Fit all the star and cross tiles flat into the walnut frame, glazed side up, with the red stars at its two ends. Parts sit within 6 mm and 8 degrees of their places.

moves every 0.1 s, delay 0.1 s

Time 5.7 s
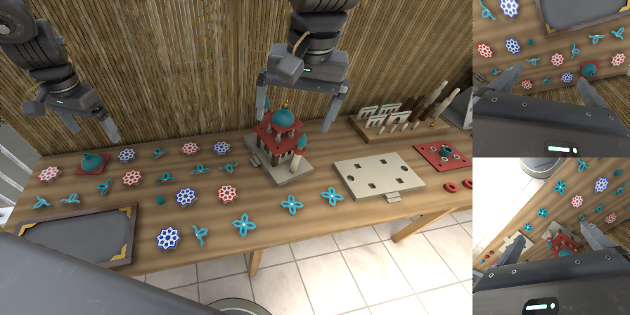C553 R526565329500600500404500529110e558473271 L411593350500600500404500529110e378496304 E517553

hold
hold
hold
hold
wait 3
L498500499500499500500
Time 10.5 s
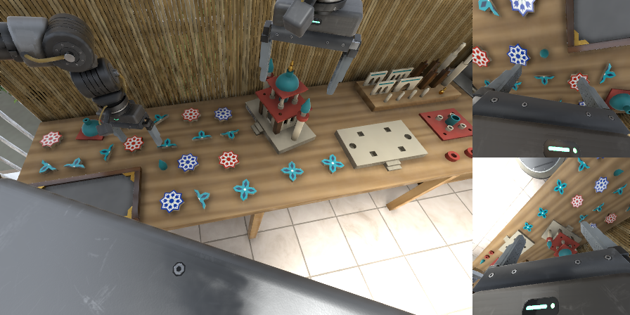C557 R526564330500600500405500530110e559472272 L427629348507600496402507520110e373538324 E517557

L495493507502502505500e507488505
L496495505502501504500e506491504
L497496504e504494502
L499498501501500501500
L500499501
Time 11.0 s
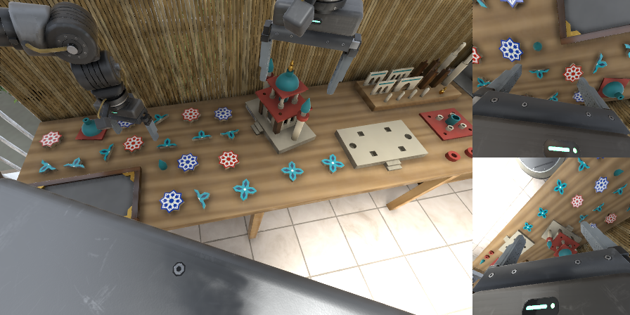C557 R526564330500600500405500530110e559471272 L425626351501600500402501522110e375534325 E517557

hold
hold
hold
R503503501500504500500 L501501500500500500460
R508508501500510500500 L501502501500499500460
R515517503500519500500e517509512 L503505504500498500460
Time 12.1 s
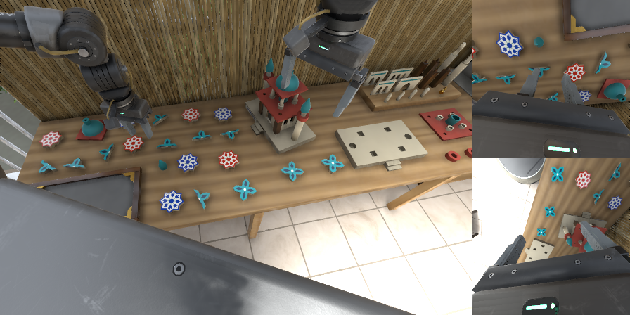C557 R539578333500600500434500575110e575482283 L427630354500600500401500516036e379536329 E517557

R528530506500535500500e532528518 L504509507500496500500
R528530506500535500500 L505509507500496500500
R528530506500535499500 L505509507500496500500
R528530506501535499500e527528513 L504509507500496500500
R527531506501535500500e530532512 L504510507500496500500e504511505
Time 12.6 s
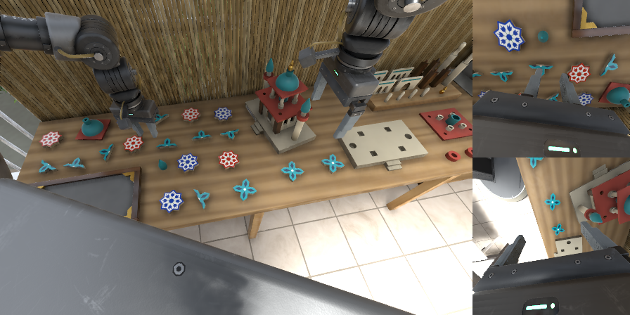C557 R554594336500600500492500600110e590496291 L429635358500600500400500509036e383538332 E517557

R528531506500534500500e527531510 L505509507501496500500e504513504
R528530506500534500500 L505510507500497500500
R528530506500535500500 L504509507500497500500
R528530506500535500500 L504510507500496500500
R528530506500535500500 L505509507501496500500
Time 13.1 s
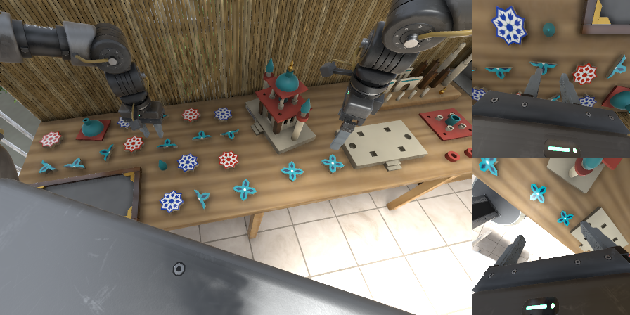C557 R568610339500600500552500585110e602512295 L431641361500600499400500503036e386543335 E517557

R527530506501534500500e522534502 L505509507501496500500
R528530506500534499500e521535501 L505509507500496500500
R528531506500535500500 L505510507500496500500
R528530506500535500500 L504510507500496500500
R528531506500535500500 L504514507500496500500
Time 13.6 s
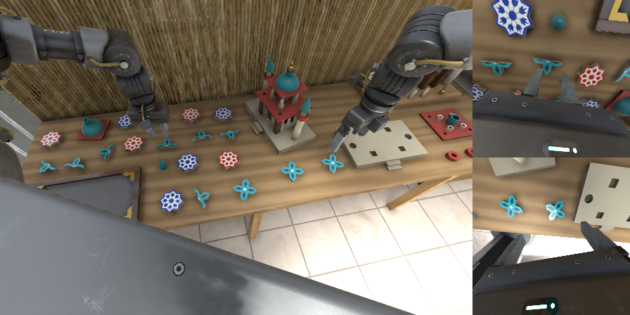C557 R583626343499600500592501538110e612528296 L434645365500600500400500495036e390546337 E517557

R527530506500534499500 L504517506500497500500
R526528505501532499500e505516500 L502517504500498500500e504515502
R522524505501528500500e507521498 L502513502e502516500
R515517503500520500500 L501509500e501509500
R510511501500512500500 L500505500e500505500
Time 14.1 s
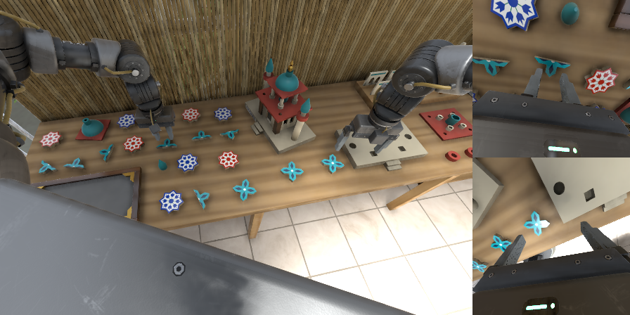C557 R596640345500600500599500483110e616541296 L435653367500600499400500491036e392553339 E517557

R505504501501506499500 Le501501501
R502502499
R500498501500500500500
hold
R499500500
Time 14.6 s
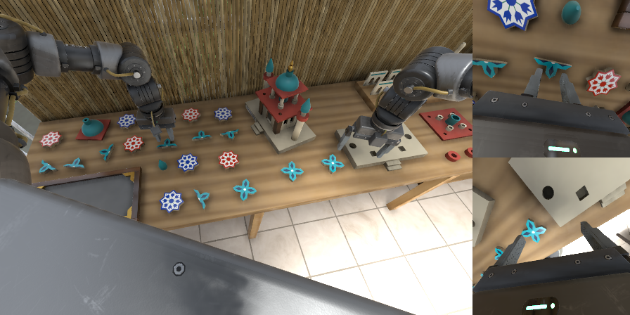C557 R598642346500600500597500475110e616542296 L435654368500600500400500491036e392553339 E517557

L500502501
L500506502500499500500
L501509502
L501510501
L500508500500500500476
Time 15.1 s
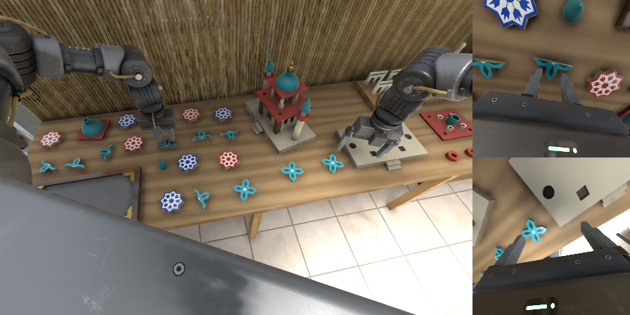C557 R597642346500600500597500475110e616542296 L436657368500600500400500491036e394555339 E517557

hold
hold
hold
L500500500
hold
L500496500
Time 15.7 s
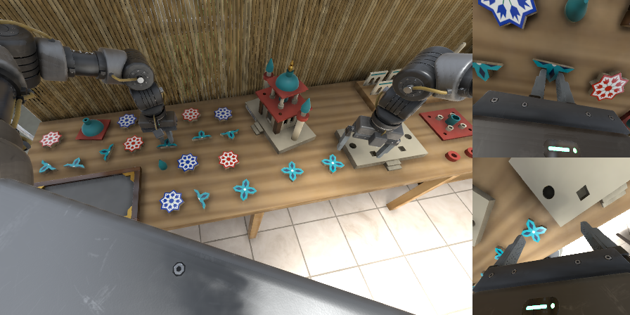C557 R597642346500600500597500475110e616542296 L436658368500600500400500491021e394555339 E517557

L500490500
L497483497500501500500
L490477493500504500500
L479477485500510500500
L465479475500516500500
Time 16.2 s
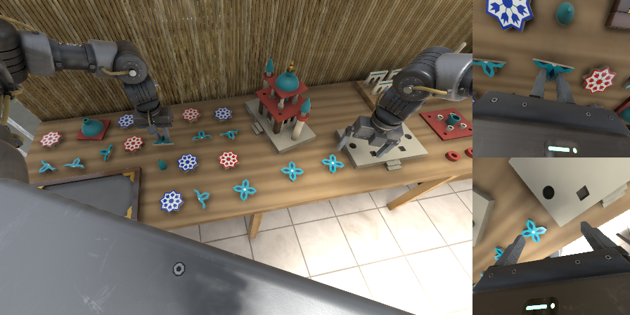C557 R597642346500600500597500475110e616542295 L431649365500600500400500497021e387550336 E517557

L455486466500521500500e454488466
L449494462500524500500
L447499461500525500500
L447500461499525500500
L447500461499525500500
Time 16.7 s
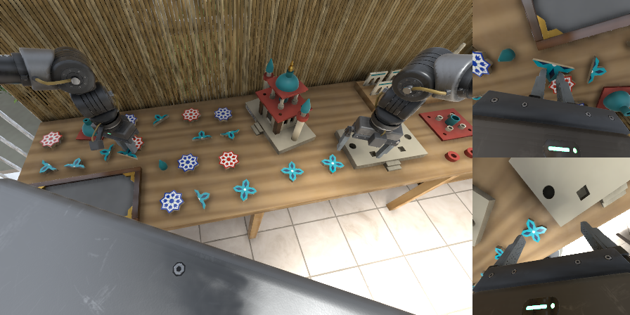C557 R597642346500600500597500475110e616542296 L406646347500600500408500538021e363549314 E517557

L447500461500525501500
L447500460500525501500
L448500461500525500500
L448500461500525500500
L447500461500525501500
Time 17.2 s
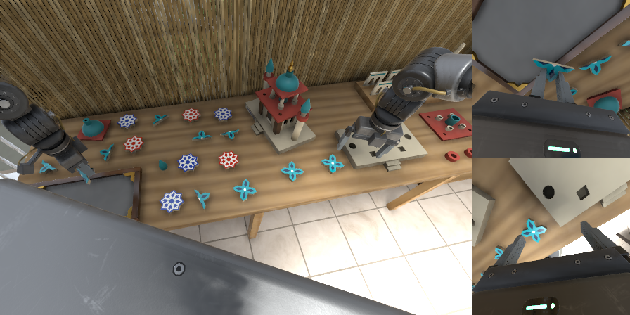C557 R597642346500600500597500475110e616542296 L379646327501600500433500574021e347553281 E517557

L446500461500525501500e489501441
L448500461500525500500e493490447
L449501462500524500500e496486453
L453504466500523501500e500491462
L463508473500518501500
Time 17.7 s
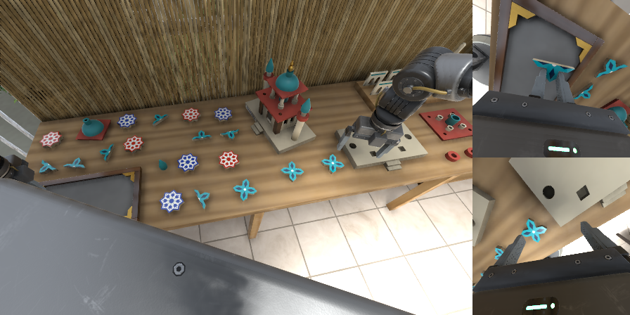C557 R597642346500600500597500475110e616542296 L352647307501600500470500595021e343550254 E517557

L476511482500512501500
L487511490500507500500
L495508497500503500500
hold
hold
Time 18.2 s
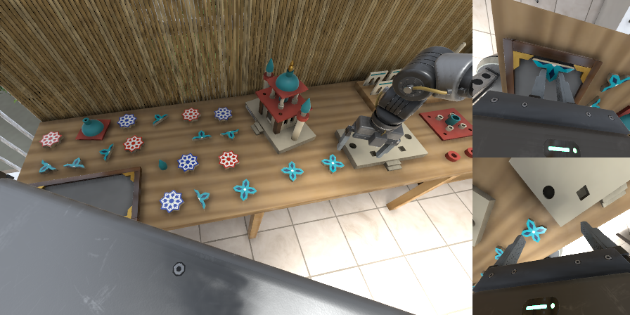C557 R597642346500600500597500475110e616542296 L345651302500600500482500598021e344549250 E517557

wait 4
L501500500
L501501500
L500504500
L500505500
L500506500
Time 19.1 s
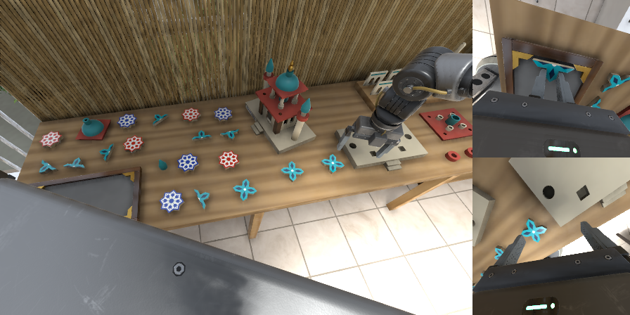C557 R597642346500600500597500475110e616542296 L345652302500600500482500598021e344550251 E517557

L500505500
L500504500
L500503500
L500503500
L500502500500499500510
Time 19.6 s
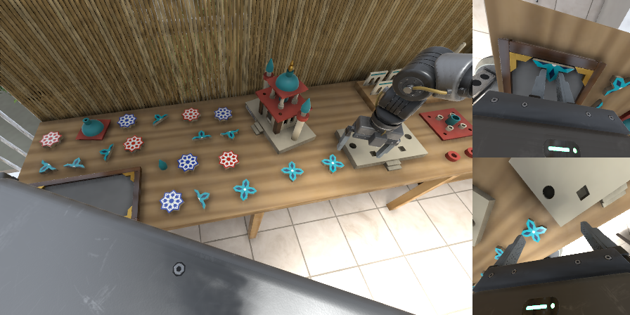C557 R597642346500600500597500475110e616542296 L345655302500600500482500598021e344550252 E517557

L501501500500499500509
hold
hold
hold
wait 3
L500493500
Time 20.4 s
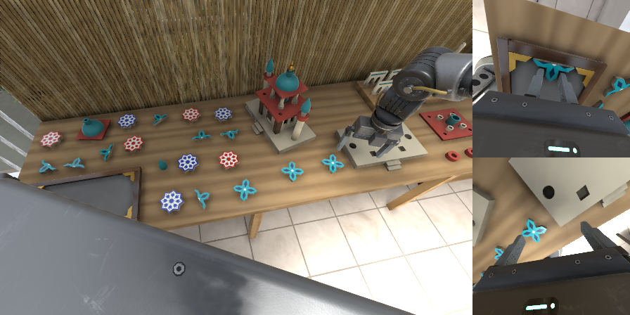C557 R597642346500600500597500475110e616542296 L345655302500600500481500598030e344550252 E517557

L499486501500501500539
L498484507500502500500
L497487515500504500500
L494492532500508500500
L491497548500512500500e502506543
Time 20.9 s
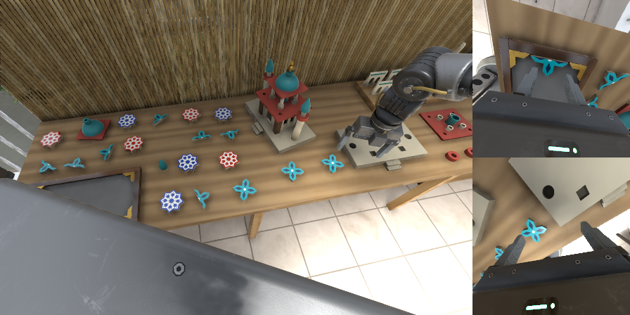C557 R597642346500600500597500475110e616542296 L344649307500600500485500599067e343549257 E517557

L488500558500514500500
L488500562500515501500
L488500561500515501500
L488500560500515501500
L488500562500516500500
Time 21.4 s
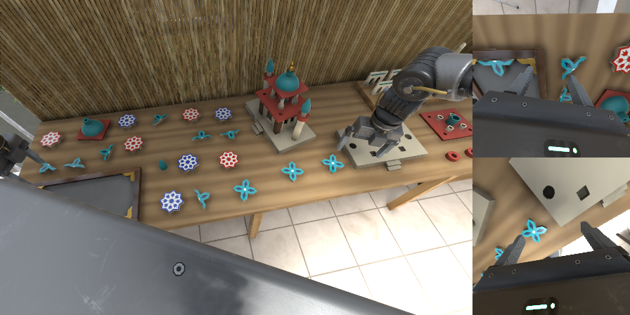C557 R597642346500600500597500475110e616542296 L338649337500600500511500599069e349552287 E517557

L488501560500515500500
L489506556500514500500
L489511548500512501500e548519568
L492513536501509502500e546526554
L493510525501506502500e540528536
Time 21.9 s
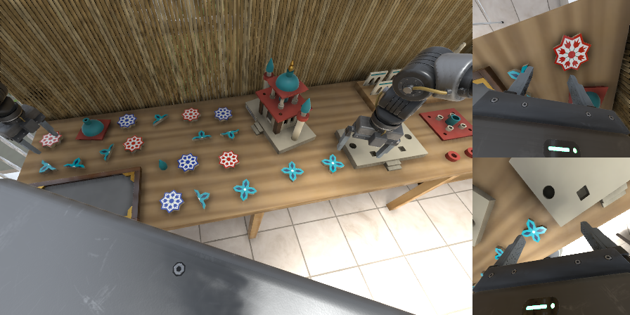C557 R597642346500600500597500475110e616542295 L333652364501600499534500594069e370561320 E517557

L496510511e525523519
L498505504e510510507
Le502504500
hold
L500500500500501500500
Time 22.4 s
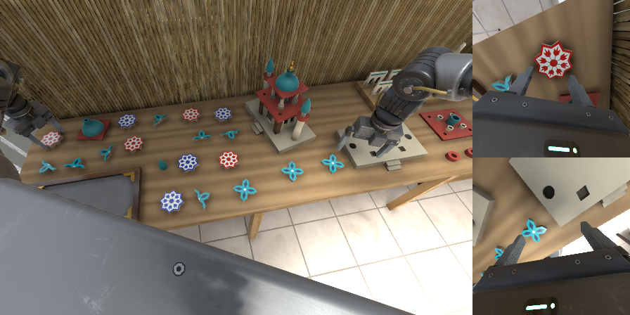C557 R597642346500600500597500475110e616542296 L332655369500600500538500593069e376567326 E517557

R501500500
hold
hold
L500502499
L501505499
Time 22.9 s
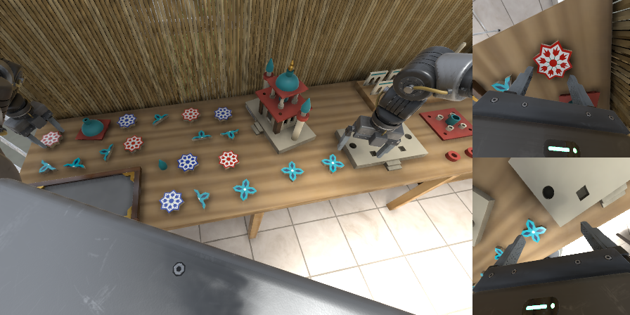C557 R597642346500600500597500475110e616542296 L332655369500600500539500592069e376567326 E517557

L501507499
L501508500500499500476
L501506500
L500502499500500500500
hold
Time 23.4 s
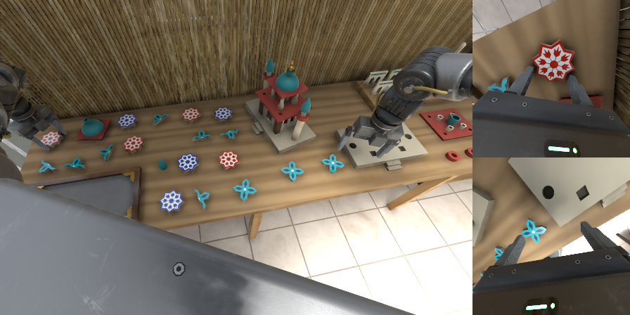C557 R597642346500600500597500475110e616542295 L332659369500600500538500593056e377570325 E517557

L500499500
hold
L500498500
L500493500
L500486499
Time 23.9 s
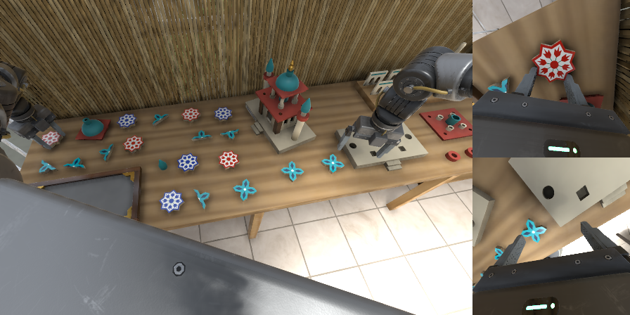C557 R597642346500600500597500475110e616542295 L332658369500600500538500592054e377569325 E517557

L503480492500497500500
L507477483500495500500
L511478471500492500500
L514482463500490499500
L516487456500487499500
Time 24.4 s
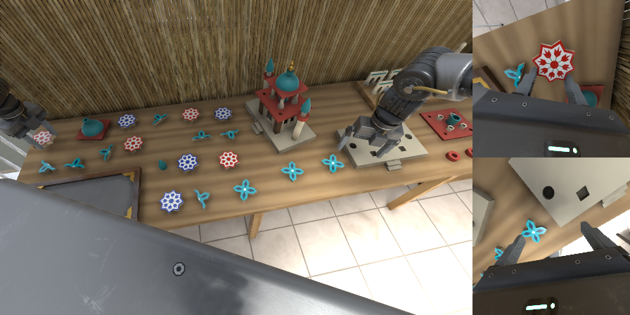C557 R597642346500600500597500475110e616542296 L336648359500600500528500596054e358555307 E517557

L520493447500484500500
L524498439500482500500
L525500435500481499500
L524502436500481498500
L522506441499482499500
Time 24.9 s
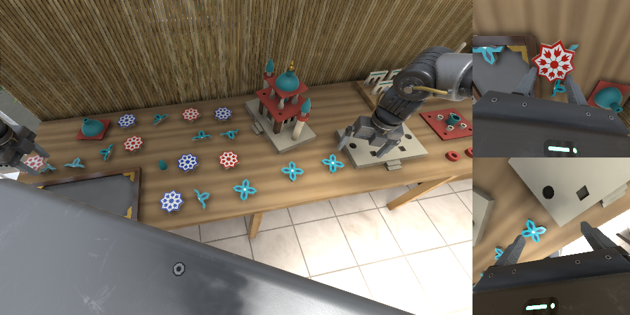C557 R597642346500600500597500475110e616542296 L347646330499600501498499600054e345548275 E517557

L520510451499485499500
L514512467499490499500
L508512479499494499500
L504509490
L501505497
